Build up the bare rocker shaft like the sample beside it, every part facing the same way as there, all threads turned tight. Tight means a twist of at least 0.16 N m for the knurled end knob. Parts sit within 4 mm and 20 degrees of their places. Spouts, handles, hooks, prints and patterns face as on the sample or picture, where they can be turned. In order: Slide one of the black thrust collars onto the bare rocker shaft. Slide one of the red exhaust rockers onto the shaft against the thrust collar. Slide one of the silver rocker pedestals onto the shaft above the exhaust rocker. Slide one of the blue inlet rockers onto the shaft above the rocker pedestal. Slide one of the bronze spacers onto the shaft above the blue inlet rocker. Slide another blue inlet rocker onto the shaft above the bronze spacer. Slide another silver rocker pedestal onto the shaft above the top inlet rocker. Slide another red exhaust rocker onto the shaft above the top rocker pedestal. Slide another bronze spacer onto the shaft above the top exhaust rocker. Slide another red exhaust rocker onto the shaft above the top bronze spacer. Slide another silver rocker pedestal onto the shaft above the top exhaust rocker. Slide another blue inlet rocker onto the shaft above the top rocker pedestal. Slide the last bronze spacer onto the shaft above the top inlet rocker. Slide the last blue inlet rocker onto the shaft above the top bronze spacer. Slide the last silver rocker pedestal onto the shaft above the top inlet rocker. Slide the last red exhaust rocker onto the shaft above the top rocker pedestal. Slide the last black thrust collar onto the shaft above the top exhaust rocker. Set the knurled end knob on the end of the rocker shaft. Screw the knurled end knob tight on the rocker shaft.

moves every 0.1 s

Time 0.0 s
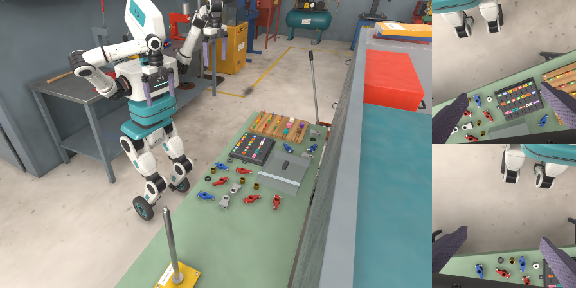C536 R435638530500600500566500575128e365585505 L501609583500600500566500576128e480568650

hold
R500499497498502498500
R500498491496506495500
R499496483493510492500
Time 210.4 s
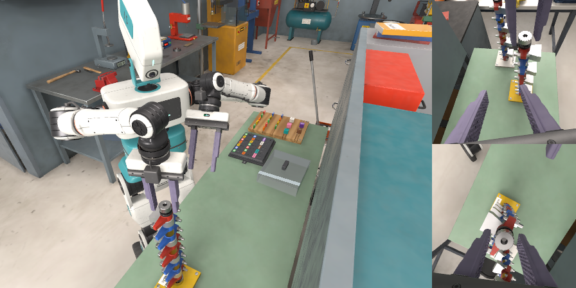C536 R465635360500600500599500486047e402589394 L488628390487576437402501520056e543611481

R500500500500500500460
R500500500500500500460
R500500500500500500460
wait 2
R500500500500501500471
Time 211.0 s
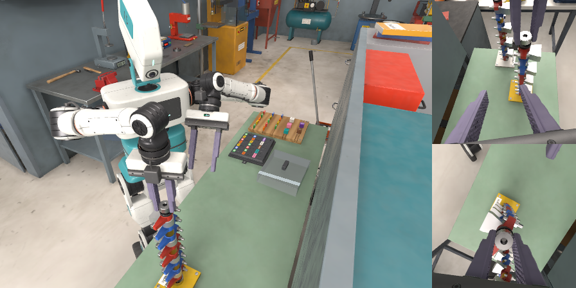C536 R465635360500600500599500486029e402589394 L488628390487576437402501520056e543611481

hold
hold
hold
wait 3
R500500500500522500500
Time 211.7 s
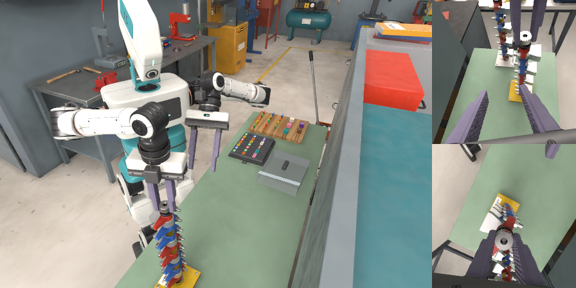C536 R465635360500600500598500482029e402589394 L488628390487576437402501520056e543611481

R500500500500545500500e500494503
R500500500500553500500
R500500500500553500500
R500500500500554500500
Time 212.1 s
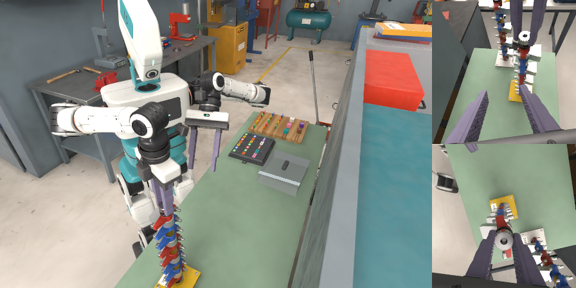C536 R465635360500600500556500417029e401587395 L488628390487576437402501520056e543610481

R500500500500554500500
R500500500500554500500
R500500500500554500500
R500500500500553500500e502493505
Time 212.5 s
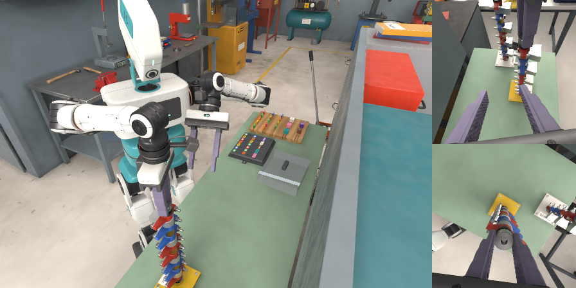C536 R465635360500600500479500402029e401585396 L488628390487576437402501520056e543611481

R500500500500553500500
R500500500500554500500
R500500500500554500500
R500500500500554500500
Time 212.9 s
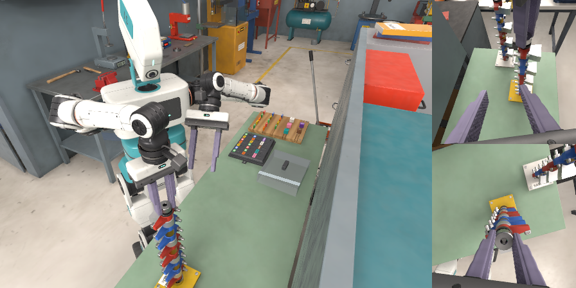C536 R465635360500600500415500448029e402583398 L488628390487576437402501520056e543611481

R500500500500554500500
R500500500500554500500
R500500500500554500500e502493505
R500500500500554500500
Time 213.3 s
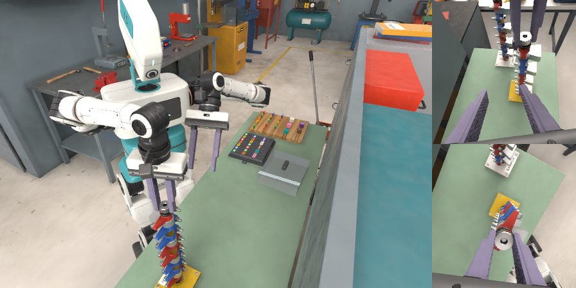C536 R465635360500600500403500526029e403581399 L488628390487576437402501520056e543610481

R500500500500553500500
R500500500500553500500e501500501
R500500500500554500500
R500500500500554500500e499502499
